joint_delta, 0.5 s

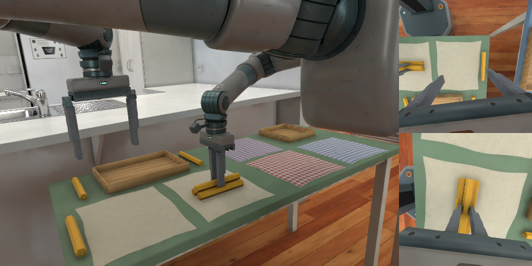R joints 82 7 -110 109 74 -73 24, 438 56 34, 0 0 -100, 99 -14 0, 24. L joints 111 71 -114 125 94 -83 53, 465 388 226, 0 0 -100, 0 100 0, 128. Torso joints 680. Base. Camera -165 616 413, 75 -61 -25, -64 -77 -5

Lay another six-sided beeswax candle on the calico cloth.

R500499500499501499500515
